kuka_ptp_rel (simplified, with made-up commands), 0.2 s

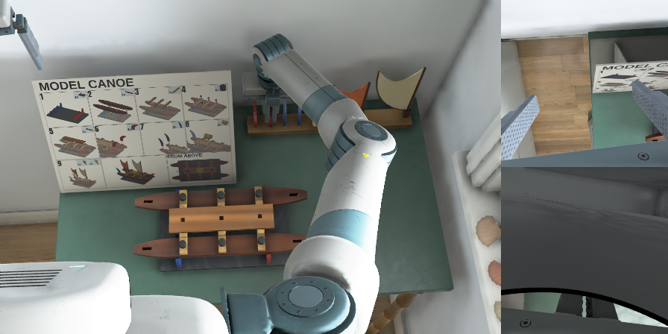R joints 52 28 -67 52 61 -72 28, 696 -317 46, 0 0 -100, -9 -100 0, 5. L joints 74 30 -67 78 73 -101 44, 711 218 359, 0 0 -100, 0 -100 0, 128. Torso joints 901. Base. Camera -23 -158 1362, 41 -6 -91, -15 -99 0

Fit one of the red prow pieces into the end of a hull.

R: PTP_REL {A1 0.13, A2 1.99, A3 -0.58, A4 4.60, A5 -0.01, A6 -1.08, A7 3.58}
R: GRIP(0.3)
